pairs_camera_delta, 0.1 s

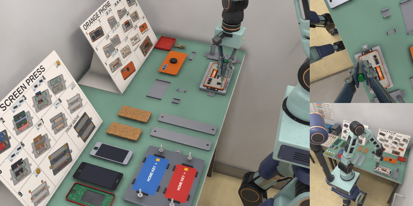R 258 -121 1444, -2 77 64, -90 -30 33, 11. Base. Camera 933, 2 -76 -64

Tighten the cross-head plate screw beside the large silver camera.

position x=+0 y=+2 z=+1 grip=-11
